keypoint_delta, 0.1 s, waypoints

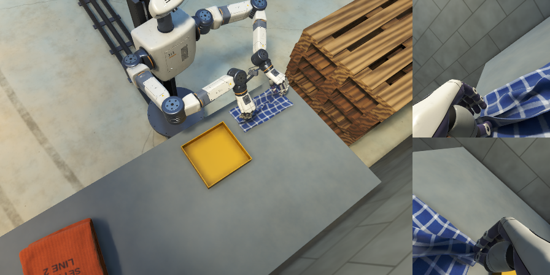R 223 1114 628, -1 100 1, 57 1 -82, 0, tips 14 41 125, 22 53 126, 3 52 125, -12 47 122, -27 49 110. L 425 1176 795, 34 87 -35, -62 49 62, 23, tips 15 -28 124, 21 -66 125, 4 -66 125, -12 -66 122, -27 -67 109. Base. Camera 2006, 2 91 40, 100 -2 0

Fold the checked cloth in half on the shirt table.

R500500500t503519493i498487495m501495498r500501500l500500500 L499499499504498497498503504t500497500i500503500m500504500r500504500l500504500 B500500500
